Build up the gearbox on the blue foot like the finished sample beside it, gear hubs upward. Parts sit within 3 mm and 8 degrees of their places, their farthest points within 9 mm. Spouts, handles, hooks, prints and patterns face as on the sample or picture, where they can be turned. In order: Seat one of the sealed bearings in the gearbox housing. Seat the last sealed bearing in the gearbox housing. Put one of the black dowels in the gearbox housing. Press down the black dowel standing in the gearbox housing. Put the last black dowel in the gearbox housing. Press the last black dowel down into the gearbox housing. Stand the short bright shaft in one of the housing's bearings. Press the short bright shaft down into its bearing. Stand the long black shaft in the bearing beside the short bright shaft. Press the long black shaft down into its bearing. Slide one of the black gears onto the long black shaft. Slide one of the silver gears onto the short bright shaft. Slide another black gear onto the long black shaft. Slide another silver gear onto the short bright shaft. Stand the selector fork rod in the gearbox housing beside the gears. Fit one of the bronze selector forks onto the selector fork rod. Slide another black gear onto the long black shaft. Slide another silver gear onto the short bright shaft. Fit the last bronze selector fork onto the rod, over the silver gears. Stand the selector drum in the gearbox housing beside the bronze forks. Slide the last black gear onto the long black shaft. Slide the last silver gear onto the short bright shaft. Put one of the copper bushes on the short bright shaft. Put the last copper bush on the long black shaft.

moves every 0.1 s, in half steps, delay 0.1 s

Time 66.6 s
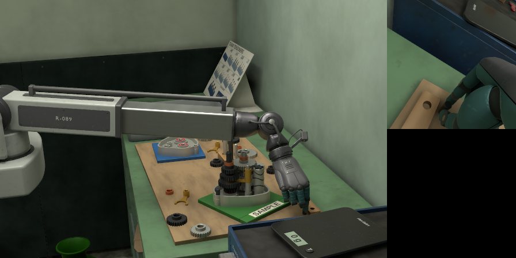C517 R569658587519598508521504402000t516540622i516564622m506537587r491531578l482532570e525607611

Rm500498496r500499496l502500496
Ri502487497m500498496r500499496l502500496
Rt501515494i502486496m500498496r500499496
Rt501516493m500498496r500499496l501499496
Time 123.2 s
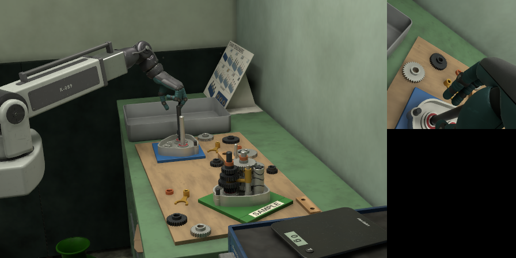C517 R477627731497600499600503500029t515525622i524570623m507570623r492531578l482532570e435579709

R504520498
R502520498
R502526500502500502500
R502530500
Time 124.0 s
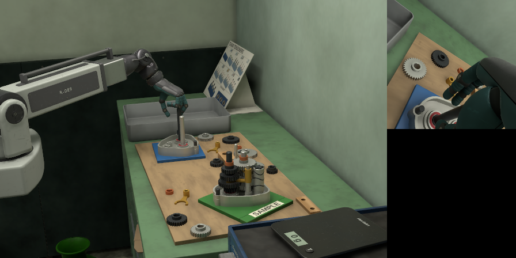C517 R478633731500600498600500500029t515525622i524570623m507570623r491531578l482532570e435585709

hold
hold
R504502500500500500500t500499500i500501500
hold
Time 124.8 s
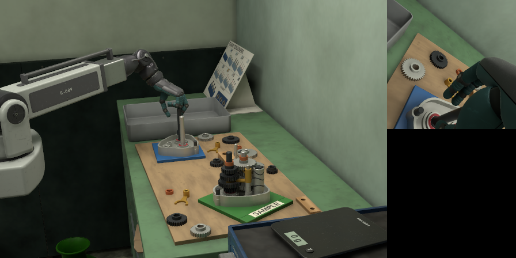C517 R478633731501600496600499500031t515524622i524571623m507570623r491531579l481532571e434585710

R500496498504500506500
R500490498505500508500
R500486498504500506500
R502480498
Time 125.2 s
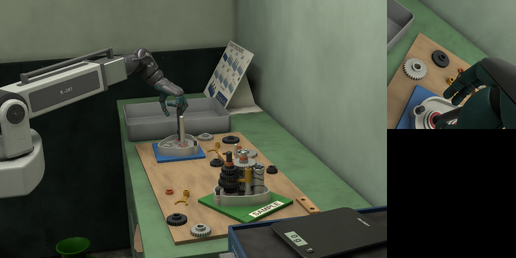C517 R477632731498600498600502500031t515525622i524571623m507570623r492532578l482532571e435583709

R502476498502500502500
R502480500
R502490498
hold
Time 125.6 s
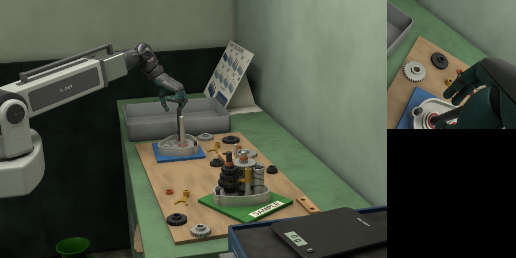C517 R477627731496600500600504500031t515525622i524571623m507570623r492532578l482532571e436579708

hold
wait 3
Rt500497501i499505501m499497499
Rt500486502i497516500m499488495
Rt500476502i496526498m499475481
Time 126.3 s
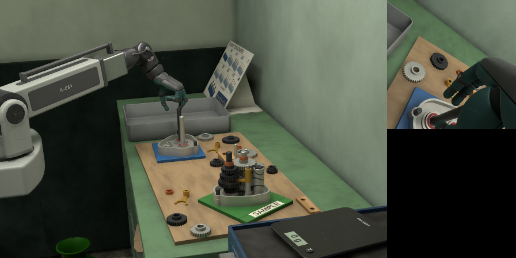C517 R477627731496600500600504501033t515523622i523573623m506569622r492532578l482532571e436579708

Rt501474500i494527495m500475474
Rt501477498i495519495m501480472
Ri496509497m501489481
hold
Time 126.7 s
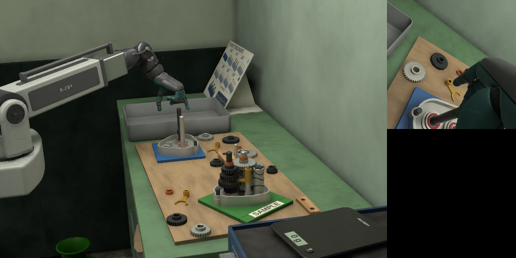C517 R477627731496600500600504500061t515495623i517602619m506540594r492532578l482532571e436579708

Rm500497495
R504496498t499501500i499499501
R506476496t499505500i499496501
R513456491t500509500i500492502
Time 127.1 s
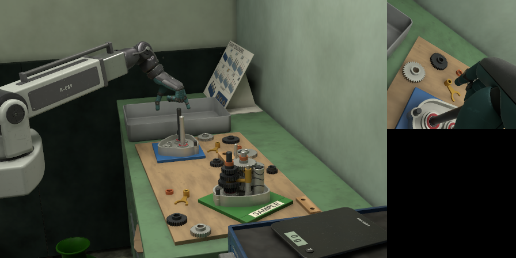C517 R477626731496600500600504501063t515491622i516603619m506536587r492532578l482532571e436579708

R534452469504498500500t500511500i500490503
R558462448506494500500t500511500i500493502
R573486432508492501500t500511500i500495501
R579510430510492501500t500511500i500494501
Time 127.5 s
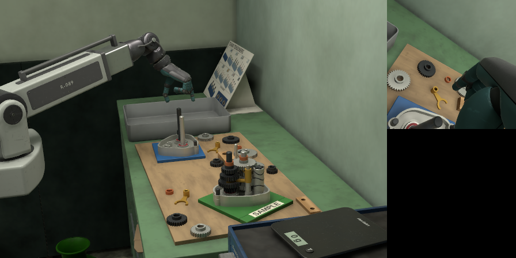C517 R486617723496600503600504504046t515503622i515593622m506536587r492532578l482532571e442571702

R583520428510490499500t500509500i500491501
R581522428508490499500t500507500
R581522426508492499500i499492501
R581522426510492499500t500495500i500492501
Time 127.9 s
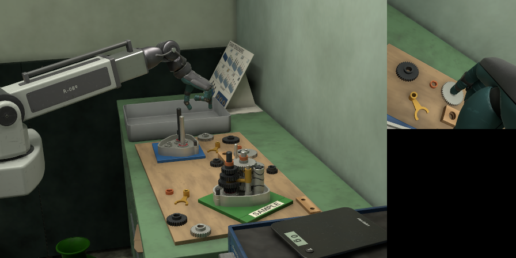C517 R504621708495599510599504511031t515514622i516584623m506536587r492532578l482532571e457574685

R581520426510492501500t500501500i500486500m500499497r500499497l501500498
R581520428508492501500t500495500i500498500m500501500r499500500l500501500
R581522428508492499500t500501500
R583522426508492499500t500501500i500504500m500501502
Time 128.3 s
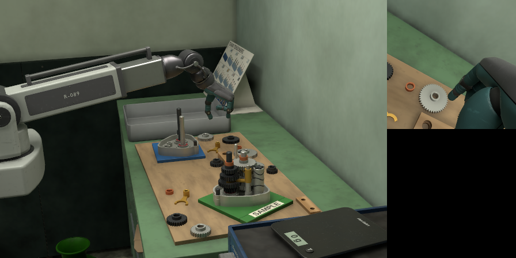C517 R521626693493598516598504518028t515512622i515575623m506536585r491531577l482532570e473578669

R581520426508492501500t500504500i500503500
R579522428508492501500
R581522428510492501500
R579524430510492501500
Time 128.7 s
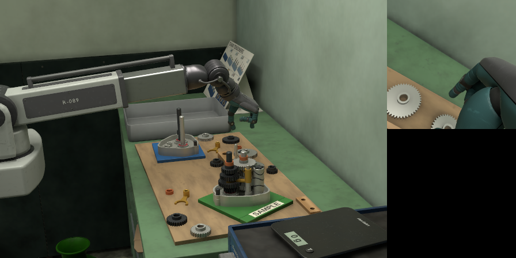C517 R539631677491597522597504525028t515515622i515579623m506537587r491532578l481533570e491583652

R577536432508492501500
R570550439506494502500
R554570450504494502500
R538582465504496500500
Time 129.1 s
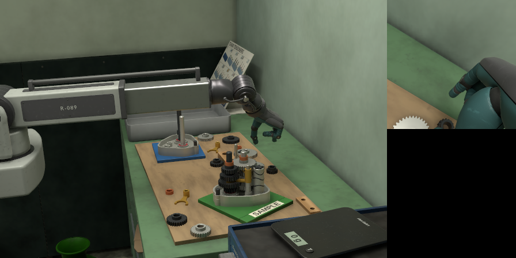C517 R555640663488595527595504531028t515515622i515579623m506537587r491532578l481533570e509591637

R521574480
R507556491
R502530498500500500500
hold
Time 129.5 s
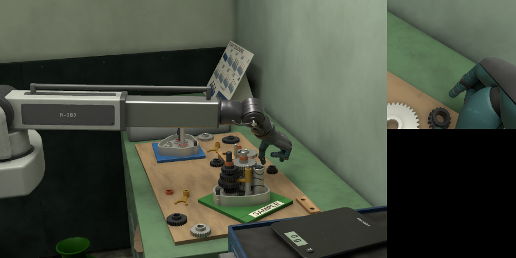C517 R558654660487595528595503532028t515515622i515579623m506537587r491532578l481533570e515604631

hold
hold
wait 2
R498500502
hold
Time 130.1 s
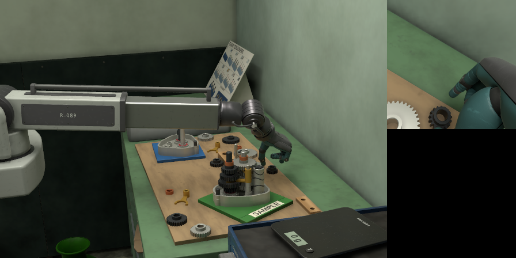C517 R558655660487595528595503532028t515515622i515579623m506537587r491532578l481533570e515606631

hold
hold
R502514498
R504530500
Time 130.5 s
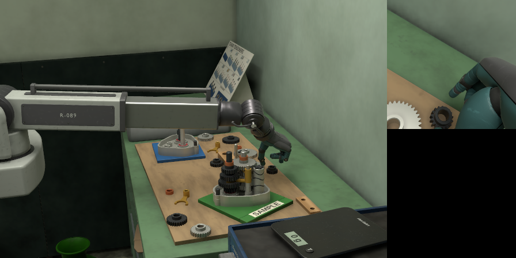C517 R558655660487595528595503532028t515515622i515579623m506537587r491532578l481533570e515606632

R504536500
R502532500
R500518498
hold
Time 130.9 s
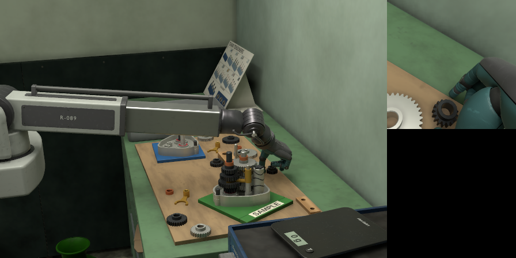C517 R559661660487595528595503532028t516515622i515579623m506537587r491532578l481533570e515611632

Rt499500500
hold
Ri500502500
Rt499503500i500498500
Rt499507500i500494500
Rt499510500i500492500
Rt499510500i500493500
